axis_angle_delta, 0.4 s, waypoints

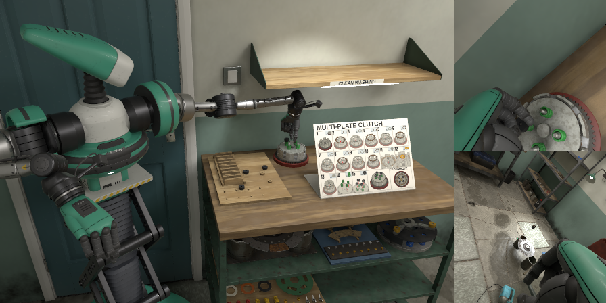R 485 -202 278, 13 2 -99, 97 21 13, 5, tips 15 32 125, 16 61 126, 7 43 74, -10 40 66, -21 39 59. L 142 852 119, 16 -13 -98, 80 -56 21, 26, tips 15 -18 125, 16 -73 125, 7 -44 74, -10 -40 66, -21 -39 60. Base. Camera 1076 -389 801, -67 59 -44, 66 75 0

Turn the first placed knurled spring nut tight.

right position: 0.0 -0.1 0.0; gripper: 0.5; thumb: 0.0 0.0 0.0; index: 0.1 0.0 0.0; middle: 0.0 0.0 0.0; ring: 0.0 0.0 0.0; little: 0.0 0.0 0.0
left position: -1.7 -2.3 1.0; rotation: 0.05 -0.76 0.65 0.1; gripper: 2.6; thumb: 0.1 0.0 0.0; index: -0.1 -0.2 0.0; middle: 0.0 0.0 0.0; ring: 0.0 0.0 0.0; little: 0.0 0.0 0.0
base: 0.0 0.0 0.0
